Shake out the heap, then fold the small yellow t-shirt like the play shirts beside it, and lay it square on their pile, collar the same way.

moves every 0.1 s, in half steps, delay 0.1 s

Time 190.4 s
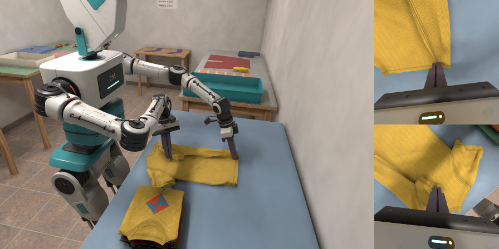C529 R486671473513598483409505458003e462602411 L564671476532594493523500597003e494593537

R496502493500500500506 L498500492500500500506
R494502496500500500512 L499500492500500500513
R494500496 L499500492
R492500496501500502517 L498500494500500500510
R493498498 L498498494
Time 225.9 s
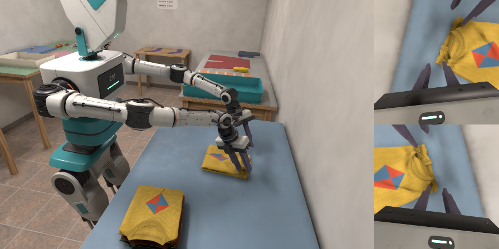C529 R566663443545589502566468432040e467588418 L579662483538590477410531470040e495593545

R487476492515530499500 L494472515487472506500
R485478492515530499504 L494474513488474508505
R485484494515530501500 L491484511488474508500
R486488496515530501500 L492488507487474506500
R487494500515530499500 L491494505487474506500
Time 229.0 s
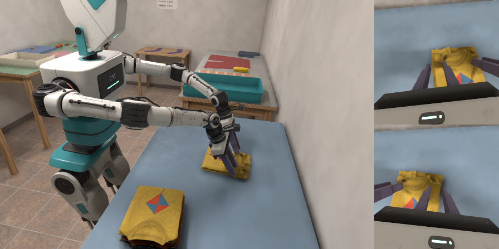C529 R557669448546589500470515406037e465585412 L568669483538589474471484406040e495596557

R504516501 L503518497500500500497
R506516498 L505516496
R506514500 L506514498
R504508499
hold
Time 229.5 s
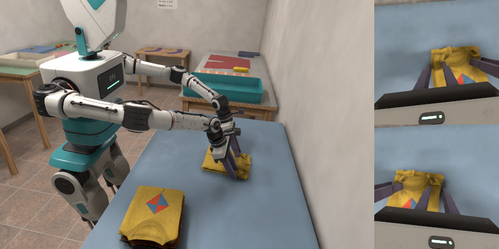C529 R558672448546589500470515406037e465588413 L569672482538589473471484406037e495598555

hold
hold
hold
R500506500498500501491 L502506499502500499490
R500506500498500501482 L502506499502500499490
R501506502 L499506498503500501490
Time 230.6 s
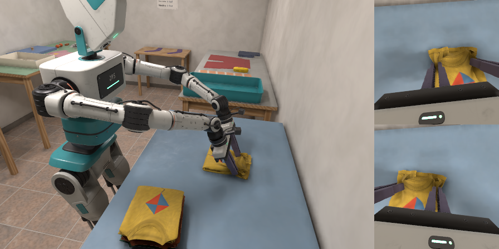C529 R559672449547588501470517406006e465588414 L569672480537588471470482406009e495598555

R501510508506498500500 L498508494495500504500
R501510508508498499500 L496508495492500502500
R500510506508500499490 L496508495492500502500
R499508504
R499510504503500501500 L499510496499500503500
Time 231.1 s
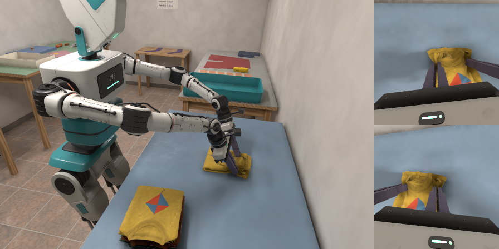C529 R560672451548587506471523407005e465589412 L568672479536587466471476407007e495599556

hold
L497508499
hold
hold
R497502503501500497500 L498502501500500500500
R495496504501500496500 L498496501497500497500
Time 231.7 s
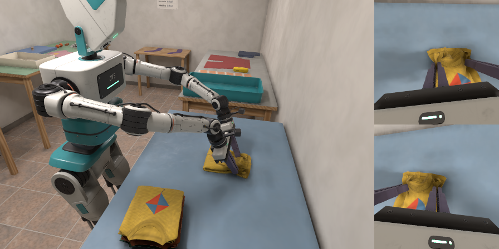C529 R560671451549587507471524407005e465589411 L568671479536587466471476407007e495599557

R494492502501502496500e496482489 L496492499496498495500
R496488501501502496500e497480490 L494488502497498497500
R496482501500502494500 L494484502497498497500
R494480502500502494500 L495480504496498495500
R494478502498502492500 L494478502497498490500
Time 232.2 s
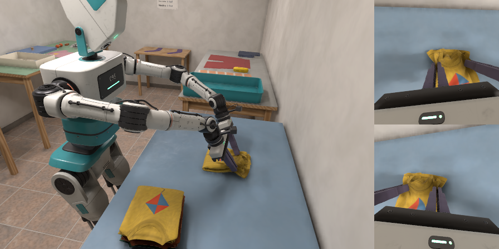C529 R558668452554584506471526408005e464584408 L567668479541584464472474408007e494598562

R492478501496502489500 L492478502496498489500e498486526
R490476503496502489500 L490476503496498489500e498484526
R489474504498504488500 L490474503496496489500e496488527
R489472504498504488500 L488474502496496489500e494492527
R487472504496502489500 L487472504496498489500
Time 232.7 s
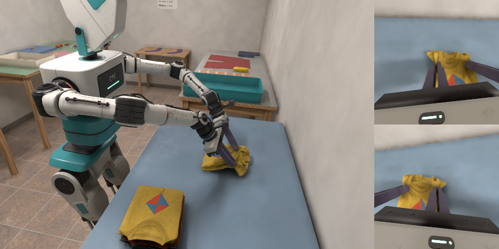C529 R556661452563578502471526408005e462578405 L564661480551578463471474408007e493595569

R485470505496502489500 L485470505494498489500
R483470506496504489500 L483468506494496489500
R483468506496504489500e494476496 L481468506496496489500
R483470506496504489500 L483470506497498490500
R489482504 L490480501498498494500
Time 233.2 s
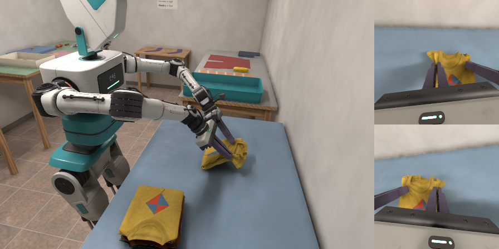C529 R551653454570571498471526408005e461573403 L560653481559571461471474408007e492594575

R496494501 L496494501
L499500498
hold
hold
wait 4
R492476502501504497500 L494476500499504498500
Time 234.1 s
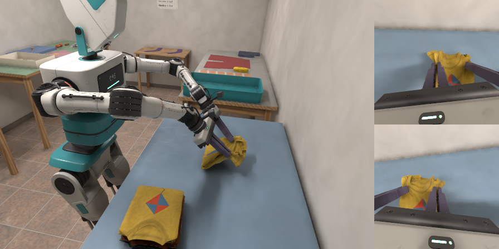C529 R550652454571570497471526408005e461572403 L559651482560570462472474408007e491594577

R484450503501508497500 L490452501497508499500e496470520
R480440502501510497500 L488442502497508499500
R480446502501510497500e492464501 L486446502497508499500
R480450502501510497500 L487448500497510499500
R478452505501510497500 L488450502496508499500
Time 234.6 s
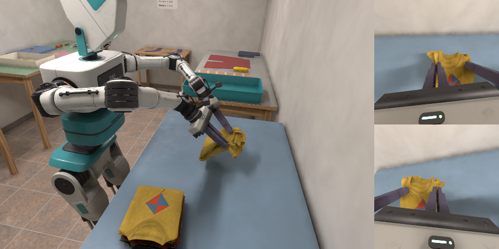C529 R545637455573568491464528411005e458564402 L556637482558568455464472411007e490587582

R477456506501510497500 L487456500496508499500
R477458506501510497500 L487460500497510499500
R474462504502514499500 L485462499498514501500
R472466505500518500500e499472523 L484464501501518502500
R473468507500520500500e501472529 L484468501501520502500
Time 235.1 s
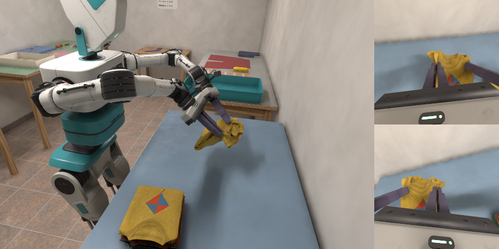C529 R538626456573567483454529416005e457557404 L552626482553567448454471416007e488582587

R471470509501520502500e501476529 L484468501500522500500
R470470510501520502500 L483470499500522500500
R470470510501520502500 L483470499501520502500
R468472512501520502500 L482472502501520502500
R466474513501522502500 L482474502501520502500
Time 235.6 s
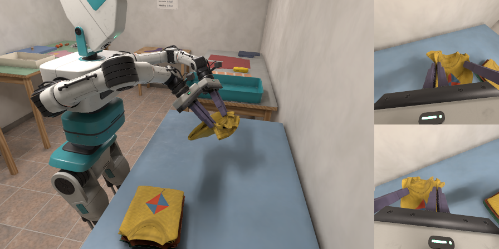C529 R530618459567568471439529426005e457551412 L547618482541568439439471427007e486580590

R466474517500520500500 L482476502503520501500
R466476517500520500500 L481478500502522499500
R465480516503520501500 L481478500500522500500
R464482518503520501500e500484538 L482482502501520502500
R463486521501520502500 L480484502501520502500
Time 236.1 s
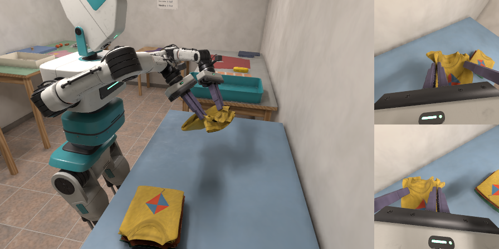C529 R520612464560569460426530440005e458547422 L542612483528568433426471439007e485579591

R464488520501518502500 L480488502501520502500
R477492512500512500500 L488494502
L497498499500504500500
L499500498
hold
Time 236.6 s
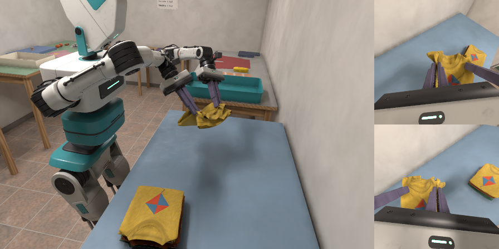C529 R515610467556569454421529446005e458546427 L539610483521569431421471446007e485580591

hold
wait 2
B500500496
B500500486
B500500473
B500500462
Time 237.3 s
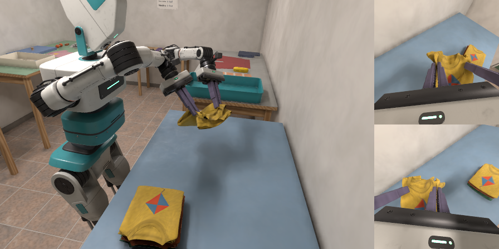C529 R515610465556569453420529448005e457546426 L539610480520569430420470448007e487580590

R499500498 L500500496 B500500452
R499500498500502500500 B500500443
B500500435
R499500498 B500500430
B500500426
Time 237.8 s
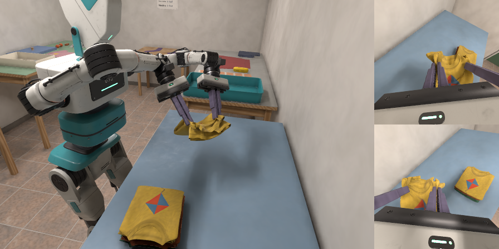C529 R505610438544569442410529467004e437546412 L532610448504569428410470467007e507580563

R499500498 B500500424
L499500498 B500500424
B500500426
B500500430
B500500436
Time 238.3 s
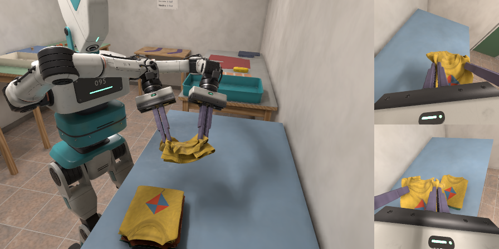C529 R486610411527569433405529491004e417546404 L515610413485569429405470491007e520580535

L500498503 B500500443
B500500452
B500500462
R501500503 L502500501 B500500474
B500500486
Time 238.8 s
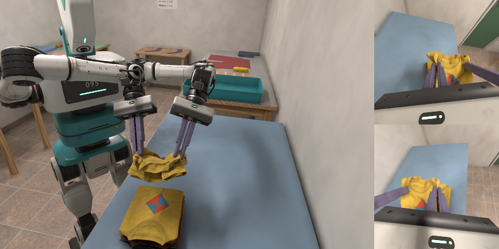C529 R467610394513569429405529511004e397546401 L496610390471569433405471510007e525580508

R503498502 L502500504
hold
hold
hold
hold
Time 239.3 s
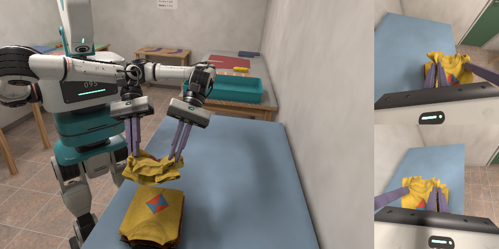C529 R465610392511569428405529513004e396546401 L493610388470569434405471513007e525580505

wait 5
R498518499 L499518497
R498536496 L499536495500502500500
R499542495502502501500 L498542492
R499540497 L500538493500502500500
R498538496503502499500 L499538495503504499500
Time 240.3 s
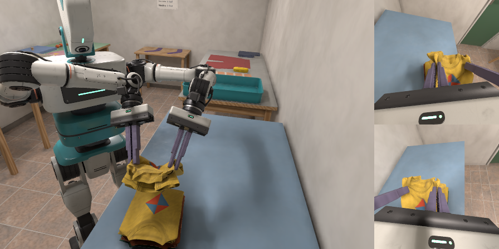C529 R464618391510569429405529514004e397550400 L493618387469569435405470514007e525584504

R496536495 L499538495
R496534495 L497536494
R498534496e505512499 L499534495500502500500
R498534496503502499500e504512498 L500532496
R498532496 L501532494503502499500
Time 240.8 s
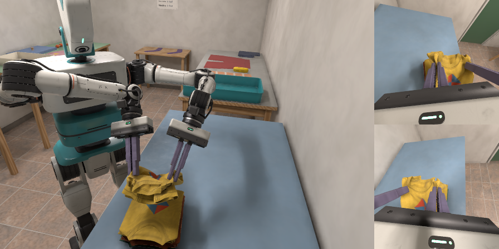C529 R464627390510570429406529515004e398554398 L493627386468570436406470515007e525587503

R497532494503500499500 L500532493
R497532494503500499500 L499530495503500499500e497504489
R497528494503500499500 L499530495503500499500e497502489
R496528495504498500500 L500526493503502499500
R497526494507498500500 L500526493505502499500
